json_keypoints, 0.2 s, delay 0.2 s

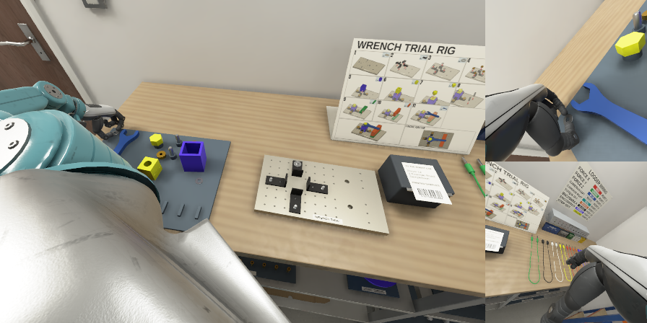R 537 -279 344, 0 1 -100, 100 0 0, 96, tips 15 -12 123, 21 106 124, 4 106 125. L 135 765 7, 0 0 -100, -90 -43 0, 8, tips 18 -30 107, 18 -62 109, 6 -44 66. Base. Head 50 50. Camera 105 59 519, 42 49 -76, 76 -65 0
{"right": {"points": [536.8, -279.7, 464.4, 479.4, -278.8, 344.1, 595.4, -279.1, 344.7], "thumb": [15.0, -12.0, 123.1], "index": [21.2, 105.6, 124.2], "middle": [4.1, 106.3, 125.3]}, "left": {"points": [135.1, 765.7, 127.2, 122.9, 759.3, 7.2, 147.8, 771.2, 7.2], "thumb": [18.2, -30.5, 106.5], "index": [18.2, -62.2, 108.6], "middle": [6.4, -43.8, 66.1]}, "base": [0.0, 0.0, 0.000], "head": [0.868, 0.867]}

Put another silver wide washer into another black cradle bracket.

{"right": {"points": [536.7, -279.9, 464.5, 479.3, -279.0, 344.2, 595.3, -279.3, 344.8], "middle": [4.0, 106.3, 125.3]}, "left": {"points": [134.4, 766.0, 173.5, 125.6, 761.3, 53.5, 143.7, 769.9, 53.5], "thumb": [18.0, -33.0, 104.7], "index": [18.9, -57.5, 106.6], "middle": [6.4, -44.8, 64.4]}, "base": [0.0, -0.2, 0.000], "head": [0.866, 0.866]}
